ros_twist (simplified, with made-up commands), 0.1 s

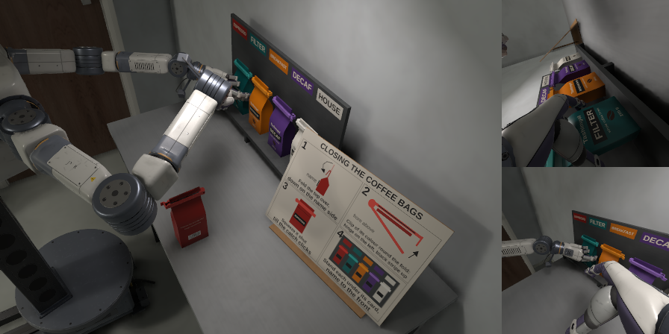R 491 -331 261, -12 56 -82, 98 20 -1, 96, tips 15 -13 123, 24 104 125, 6 106 125, -10 40 66, -21 39 59. L 746 -204 138, 89 -25 -39, 27 96 0, 96, tips 15 12 123, 24 -106 124, 6 -106 125, -10 -40 66, -21 -39 60. Base. Camera -31 -1050 891, 50 50 -71, 72 -70 1

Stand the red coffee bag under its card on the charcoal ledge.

right_twist: {linear: {x: 0.000, y: 0.000, z: 0.000}, angular: {x: 0.00, y: 0.00, z: 0.00}}
right_gripper: {position: 0.096}
right_thumb: {thumb_x: 0.000, thumb_y: 0.000, thumb_z: 0.000}
right_index: {index_x: 0.000, index_y: 0.000, index_z: 0.000}
right_middle: {middle_x: 0.000, middle_y: 0.000, middle_z: 0.000}
right_ring: {ring_x: 0.000, ring_y: 0.000, ring_z: 0.000}
right_little: {little_x: 0.000, little_y: 0.000, little_z: 0.000}
left_twist: {linear: {x: -0.099, y: 0.029, z: 0.039}, angular: {x: -0.02, y: 0.02, z: -0.04}}
left_gripper: {position: 0.096}
left_thumb: {thumb_x: 0.000, thumb_y: 0.000, thumb_z: 0.000}
left_index: {index_x: 0.000, index_y: 0.000, index_z: 0.000}
left_middle: {middle_x: 0.000, middle_y: 0.000, middle_z: 0.000}
left_ring: {ring_x: 0.000, ring_y: 0.000, ring_z: 0.000}
left_little: {little_x: 0.000, little_y: 0.000, little_z: 0.000}
cmd_vel: {linear: {x: 0.000, y: 0.000}, angular: {z: 0.00}}
